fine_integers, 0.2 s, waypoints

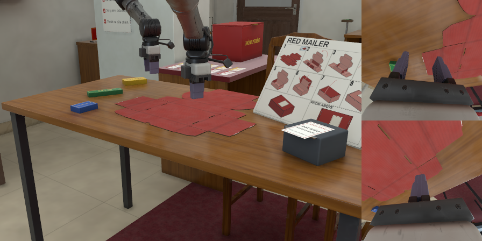R 401 -233 912, 0 0 -100, 27 -96 0, 0. L 283 216 912, 0 0 -100, 27 -96 0, 56. Base. Camera 206 -1358 1208, 12 94 -32, 99 -13 -1
40078,-23296,91183,31087,4231,18,0,28317,21615,91233,31110,4259,39,5600,0,0,0

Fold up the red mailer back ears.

39903,-23263,91145,31091,4231,11,119,28143,21657,91193,31122,4258,18,5600,3379,-3175,1163
